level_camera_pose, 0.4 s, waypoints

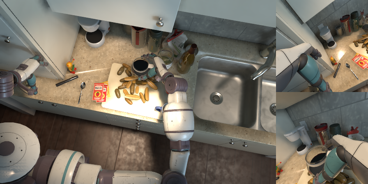R 44 1205 497, -73 67 13, 18 0 98, 101, tips 21 -4 153, 29 118 155, 5 117 155. L -442 1048 382, 0 100 0, -19 0 -98, 119, tips 21 14 152, 30 -130 154, 6 -130 154. Camera 1379, 1 96 29, 100 -2 0
R511801374427567513518500598101t500500500i500500500m500500500 L390762345500600500481500402119t500500500i500500500m500500500

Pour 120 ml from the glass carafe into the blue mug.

R529800355433573517525500597085t502519502i500487501m501495500
